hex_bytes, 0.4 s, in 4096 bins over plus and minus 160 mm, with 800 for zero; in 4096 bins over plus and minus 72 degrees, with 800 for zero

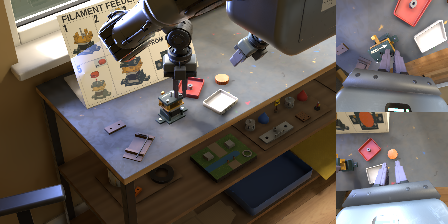R 198 1023 1424, -36 84 40, 74 0 67, 22. L 16 1058 1309, 0 100 0, 100 0 0, 14. Base. Camera 1148, -1 66 76, 100 2 0

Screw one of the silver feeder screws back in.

800800800800800800C507FE8037F77F67FC27DDAD800800800
